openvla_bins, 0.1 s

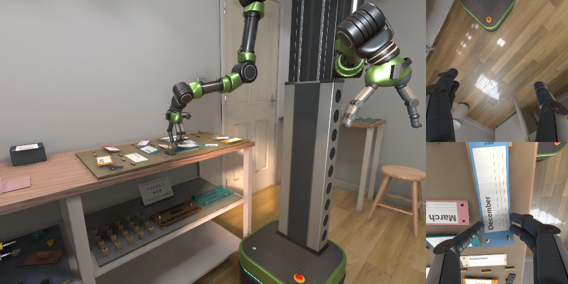R -183 -8 1049, -1 98 19, 66 15 -74, 43, tips 0 -31 146, 12 30 147, -12 29 148. L 420 -51 540, 3 98 22, 97 3 -25, 126, tips 0 75 145, 12 -74 147, -12 -74 147. Base. Camera 295, -3 -97 -22

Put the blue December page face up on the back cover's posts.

129 128 128 121 126 138 90 128 128 128 128 128 128 128 128 128 128 128 128 128 128 128 255 128 128 128 128 128 128 128 128 128 128 128 128
